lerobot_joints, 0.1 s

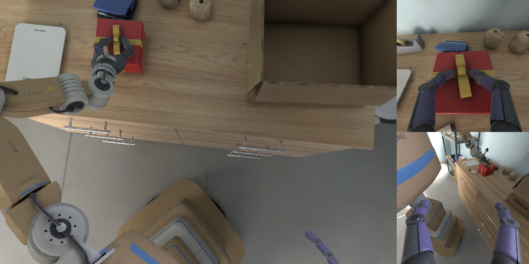R joints 81 45 -69 106 -55 41 152, 321 -67 1150, -31 83 -46, 94 33 -4, 126, tips 0 -74 146, 0 74 147. L joints 57 93 -105 109 3 -54 -150, 340 670 935, 54 61 -58, 74 -67 -2, 26, tips 0 21 146, 0 -22 146. Torso joints 567. Camera 285 210 1877, 8 10 -99, 78 -62 0
{"right_j1.pos": 81.2, "right_j2.pos": 44.5, "right_j3.pos": -69.4, "right_j4.pos": 106.5, "right_j5.pos": -55.3, "right_j6.pos": 40.7, "right_j7.pos": 152.2, "right_grip.pos": 100, "right_thumb_x.pos": 0.0, "right_thumb_y.pos": -74.4, "right_thumb_z.pos": 146.1, "right_index_x.pos": 0.0, "right_index_y.pos": 73.6, "right_index_z.pos": 146.7, "left_j1.pos": 57.1, "left_j2.pos": 92.8, "left_j3.pos": -104.6, "left_j4.pos": 109.0, "left_j5.pos": 2.5, "left_j6.pos": -54.2, "left_j7.pos": -150.1, "left_grip.pos": 21, "left_thumb_x.pos": 0.0, "left_thumb_y.pos": 21.0, "left_thumb_z.pos": 145.7, "left_index_x.pos": 0.0, "left_index_y.pos": -21.8, "left_index_z.pos": 145.8, "t1.pos": 566.8}

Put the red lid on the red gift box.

{"right_j1.pos": 81.3, "right_j2.pos": 44.5, "right_j3.pos": -69.4, "right_j4.pos": 106.5, "right_j5.pos": -55.2, "right_j6.pos": 40.7, "right_j7.pos": 152.2, "right_grip.pos": 100, "right_thumb_x.pos": 0.0, "right_thumb_y.pos": -74.4, "right_thumb_z.pos": 146.1, "right_index_x.pos": 0.0, "right_index_y.pos": 73.6, "right_index_z.pos": 146.8, "left_j1.pos": 57.1, "left_j2.pos": 92.8, "left_j3.pos": -104.6, "left_j4.pos": 109.0, "left_j5.pos": 2.5, "left_j6.pos": -54.2, "left_j7.pos": -150.1, "left_grip.pos": 26, "left_thumb_x.pos": 0.0, "left_thumb_y.pos": 24.8, "left_thumb_z.pos": 146.0, "left_index_x.pos": 0.0, "left_index_y.pos": -23.9, "left_index_z.pos": 147.0, "t1.pos": 566.8}
